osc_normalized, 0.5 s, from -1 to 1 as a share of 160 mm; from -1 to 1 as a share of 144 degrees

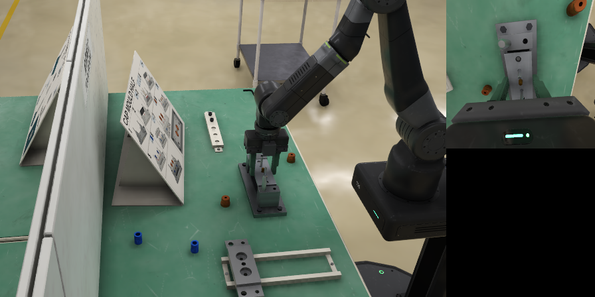R 463 -79 71, 0 0 -100, -100 1 0, 50. Base. Camera 797 1026 917, -16 -81 -56, -99 17 4

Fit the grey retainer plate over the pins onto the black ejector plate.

[0.000, 0.000, -0.071, 0.000, 0.000, 0.000, 0.28, 0.000, 0.000, 0.000]
